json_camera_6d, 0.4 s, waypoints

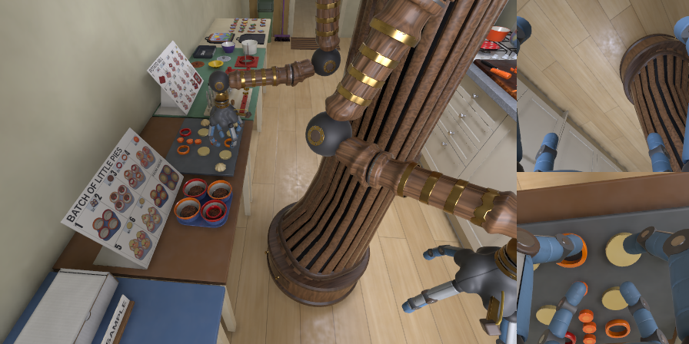R -146 -151 1201, 2 70 71, -83 41 -39, 72, tips 0 -45 179, 45 0 179, 0 46 179, -46 0 179. L 440 287 573, 1 70 72, -100 8 -6, 195, tips 0 110 179, 110 0 179, 0 -110 179, -110 0 179. Base. Camera 841, -1 -70 -72
{"right": {"position": [-0.146, -0.151, 1.201], "rotation": [0.562, 0.582, -0.587, -0.827, 0.410, -0.385], "gripper": 0.072, "thumb": [0.000, -0.045, 0.179], "index": [0.045, 0.000, 0.179], "middle": [0.000, 0.046, 0.179], "ring": [-0.046, 0.000, 0.179]}, "left": {"position": [0.440, 0.287, 0.573], "rotation": [0.096, 0.714, -0.693, -0.995, 0.077, -0.058], "gripper": 0.195, "thumb": [0.000, 0.110, 0.179], "index": [0.110, 0.000, 0.179], "middle": [0.000, -0.110, 0.179], "ring": [-0.110, 0.000, 0.179]}, "base": [0.000, 0.000, 0.000]}

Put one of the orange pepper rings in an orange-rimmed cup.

{"right": {"position": [-0.143, -0.182, 1.246], "rotation": [0.570, 0.579, -0.583, -0.822, 0.416, -0.389], "gripper": 0.072, "thumb": [0.000, -0.046, 0.179], "index": [0.045, 0.000, 0.179], "middle": [0.000, 0.046, 0.179], "ring": [-0.045, 0.000, 0.179]}, "left": {"position": [0.440, 0.287, 0.573], "rotation": [0.095, 0.713, -0.694, -0.995, 0.077, -0.057], "gripper": 0.195, "thumb": [0.000, 0.110, 0.179], "index": [0.110, 0.000, 0.179], "middle": [0.000, -0.110, 0.179], "ring": [-0.110, 0.000, 0.179]}, "base": [0.000, 0.000, 0.000]}
